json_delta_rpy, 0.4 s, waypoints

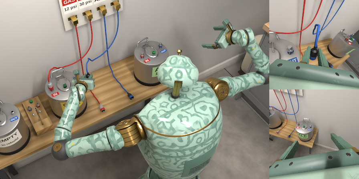R 344 -385 468, 81 20 -55, 40 -87 27, 110. L 582 224 267, 71 -57 -42, -60 -80 7, 24. Base. Camera -499 566 1591, 52 -31 -79, -50 -86 1

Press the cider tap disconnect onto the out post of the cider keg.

{"right": {"position": {"x": 0.2, "y": -0.2, "z": -0.1}}, "left": {"position": {"x": 1.5, "y": 34.0, "z": 28.9}, "rotation": {"roll": -3.2, "pitch": -11.6, "yaw": -0.3}, "grip": 0.01}, "base": {"forward": -0.1, "left": 0.1, "turn_left": 0.0}}
